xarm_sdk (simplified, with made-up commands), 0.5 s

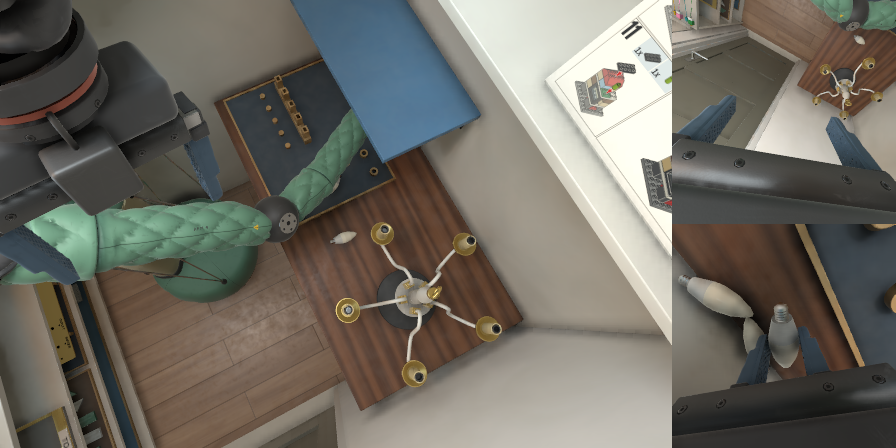R 876 226 49, 25 5 -97, -97 -2 -25, 34. L 464 -313 933, -6 -28 -96, 83 51 -20, 110. Base. Camera 601 -399 1215, 5 24 -97, 99 -11 2
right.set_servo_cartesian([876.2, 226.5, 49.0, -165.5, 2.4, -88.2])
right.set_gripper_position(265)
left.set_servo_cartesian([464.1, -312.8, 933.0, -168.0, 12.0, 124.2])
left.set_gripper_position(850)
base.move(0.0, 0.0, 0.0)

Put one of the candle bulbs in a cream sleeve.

right.set_servo_cartesian([820.2, 132.6, 76.8, -168.9, 14.9, -85.0])
right.set_gripper_position(227)
left.set_servo_cartesian([463.5, -316.5, 932.6, -168.1, 11.9, 124.2])
base.move(0.0, -0.1, 0.0)
